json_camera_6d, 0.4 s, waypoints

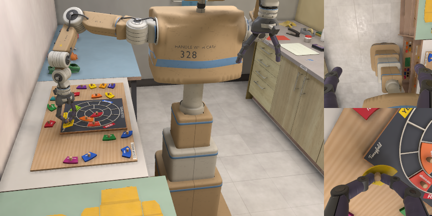R -452 57 1525, -3 87 49, 70 -33 64, 6, tips 0 -12 145, 0 10 146. L 342 -173 1122, -3 87 49, -98 6 -16, 126, tips 0 75 146, 0 -74 147. Base. Camera 897, 3 -87 -49
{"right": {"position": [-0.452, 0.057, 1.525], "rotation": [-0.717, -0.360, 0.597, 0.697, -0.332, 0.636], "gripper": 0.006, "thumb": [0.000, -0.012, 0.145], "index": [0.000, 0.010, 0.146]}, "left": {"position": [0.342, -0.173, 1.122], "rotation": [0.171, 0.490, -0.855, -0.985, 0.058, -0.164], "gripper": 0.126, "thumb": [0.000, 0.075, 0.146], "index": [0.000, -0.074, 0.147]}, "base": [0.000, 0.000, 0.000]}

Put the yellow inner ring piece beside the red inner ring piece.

{"right": {"position": [-0.407, -0.004, 1.636], "rotation": [-0.955, -0.166, 0.248, 0.297, -0.460, 0.837], "gripper": 0.000, "thumb": [0.000, 0.001, 0.139], "index": [0.000, -0.012, 0.135]}, "left": {"position": [0.342, -0.174, 1.122], "rotation": [0.171, 0.488, -0.856, -0.985, 0.058, -0.164], "gripper": 0.126, "thumb": [0.000, 0.075, 0.146], "index": [0.000, -0.074, 0.147]}, "base": [0.000, 0.000, 0.000]}
